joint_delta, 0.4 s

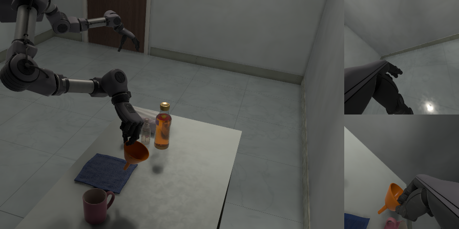R joints -32 54 112 1 -84 79, 282 -594 214, -26 -25 -93, 54 -84 7, 0, tips 15 37 124, 21 49 125, 5 52 124, -12 42 56, -28 40 51. L joints 22 19 72 22 -58 -7, 593 425 161, 0 0 -100, -100 0 0, 96, tips 15 12 123, 26 -105 124, 5 -106 125, -16 -106 122, -40 -102 103. Torso joints 552. Base. Camera -48 -1606 953, 38 78 -50, 92 -39 9

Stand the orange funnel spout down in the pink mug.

R432550516502412703501t502514495i499492497m500495497r500499500l500500501 L500500500499500500500 B500500500
